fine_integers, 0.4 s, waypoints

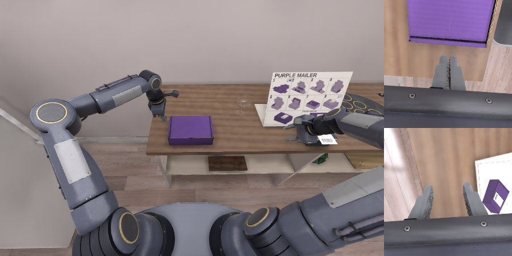R 464 -448 933, 41 19 -89, 91 -8 41, 45. L 555 138 937, 0 -11 -99, -100 -1 0, 2. Base. Head 0 52. Camera 48 -1 1511, 61 0 -79, 0 -100 0
46430,-44757,93258,20945,20196,6566,4468,55450,13838,93661,21769,-21568,1156,237,0,0,0,-3,9082

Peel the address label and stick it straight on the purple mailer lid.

43623,-57157,93742,19340,18906,6789,4068,55449,13834,93644,21793,-21569,1162,619,-3,-9,3,-18,9081
